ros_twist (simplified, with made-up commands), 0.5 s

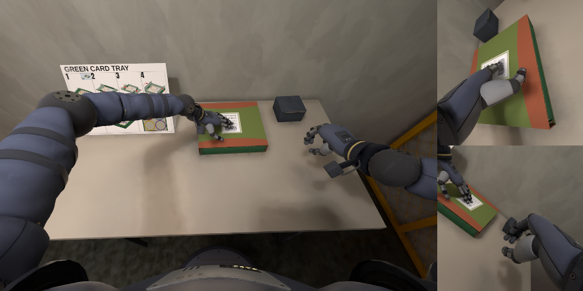R 448 -288 1006, 33 7 -94, 92 19 34, 12, tips 15 33 125, 23 60 125, 7 60 125, -10 41 66, -22 39 60. L 619 33 849, 3 10 -99, -44 90 8, 63, tips 72 -71 91, 26 -143 98, 4 -155 100, -18 -145 98, -40 -122 85. Base. Head 0 54. Camera 122 -1 1461, 58 0 -81, 0 -100 0

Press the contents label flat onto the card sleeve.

right_twist: {linear: {x: 0.000, y: 0.000, z: 0.000}, angular: {x: 0.00, y: 0.00, z: 0.00}}
right_gripper: {position: 0.012}
right_thumb: {thumb_x: 0.000, thumb_y: 0.000, thumb_z: 0.000}
right_index: {index_x: 0.000, index_y: 0.000, index_z: 0.000}
right_middle: {middle_x: 0.000, middle_y: 0.000, middle_z: 0.000}
right_ring: {ring_x: 0.000, ring_y: 0.000, ring_z: 0.000}
right_little: {little_x: 0.000, little_y: 0.000, little_z: 0.000}
left_twist: {linear: {x: -0.002, y: 0.049, z: 0.001}, angular: {x: 0.00, y: 0.00, z: 0.00}}
left_gripper: {position: 0.062}
left_thumb: {thumb_x: 0.000, thumb_y: 0.000, thumb_z: 0.000}
left_index: {index_x: 0.000, index_y: 0.000, index_z: 0.000}
left_middle: {middle_x: 0.000, middle_y: 0.000, middle_z: 0.000}
left_ring: {ring_x: 0.000, ring_y: 0.000, ring_z: 0.000}
left_little: {little_x: 0.000, little_y: 0.000, little_z: 0.000}
cmd_vel: {linear: {x: 0.000, y: 0.000}, angular: {z: 0.000}}
head: {pan: 0.00, tilt: 0.00}
